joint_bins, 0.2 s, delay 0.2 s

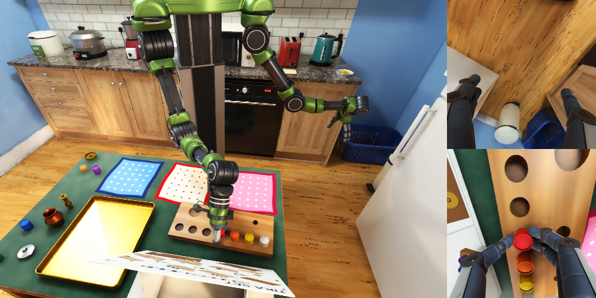R joints -10 29 79 -24 -78 -141, 685 -150 843, -2 2 -100, -87 49 2, 21, tips 0 -19 145, 12 19 146, -12 19 146. L joints 65 31 64 -38 -110 -74, 253 740 772, 0 0 -100, -100 0 0, 126, tips 0 75 145, 12 -74 147, -12 -74 147. Torso joints 562. Base. Camera 1066 -264 1534, -74 25 -63, 32 95 0

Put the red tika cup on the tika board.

128 128 128 128 128 128 63 128 125 128 128 131 128 128 131 128 128 128 128 128 128 128 255 128 128 128 128 128 128 128 128 128 128 128 128 128
